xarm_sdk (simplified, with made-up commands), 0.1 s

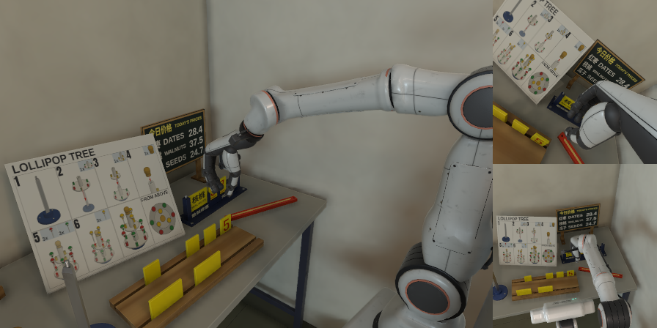R 592 125 124, 2 0 -100, 98 19 2, 20, tips 21 46 177, 33 87 178, 9 87 178, -14 57 94, -30 55 85. Base. Camera -59 599 562, 69 -60 -41, -65 -76 1
arm.set_servo_cartesian([591.8, 124.7, 123.9, 178.9, 0.0, 101.2])
arm.set_gripper_position(126)
arm.move_thumb(21.2, 45.8, 176.8)
arm.move_index(33.3, 87.2, 178.3)
arm.move_middle(9.1, 87.5, 177.7)
arm.move_ring(-14.0, 56.9, 94.1)
arm.move_little(-30.0, 55.3, 84.5)
base.move(0.0, 0.0, 0.0)

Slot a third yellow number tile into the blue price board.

arm.set_servo_cartesian([553.6, 151.4, 115.4, 180.0, -0.3, 100.2])
arm.move_thumb(21.2, 45.6, 176.8)
arm.move_ring(-14.1, 57.0, 94.1)
arm.move_little(-29.5, 55.2, 84.6)
base.move(-0.1, 0.0, 0.0)
